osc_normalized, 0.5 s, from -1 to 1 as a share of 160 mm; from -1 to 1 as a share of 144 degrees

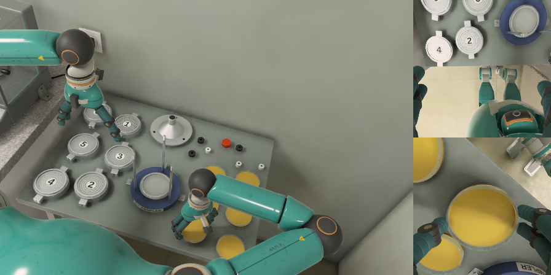R 357 -171 43, 1 0 -100, -70 72 -1, 79, tips 0 -49 146, 12 47 147, -12 48 147. L 367 138 330, 0 0 -100, -1 -100 0, 126, tips 0 75 145, 12 -74 147, -12 -74 147. Base. Camera -141 -252 999, 66 12 -74, 31 -94 12

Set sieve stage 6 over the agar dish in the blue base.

[0.038, 0.076, 0.664, -0.001, 0.001, 0.038, -0.02, 0.000, 0.000, 0.000, 0.000, 0.000, 0.000, 0.000, 0.000, 0.000, 0.473, 0.296, -0.417, -0.003, 0.000, -0.022, -1.00, 0.000, 0.000, 0.000, 0.000, 0.000, 0.000, 0.000, 0.000, 0.000, 0.000, 0.000, 0.000]
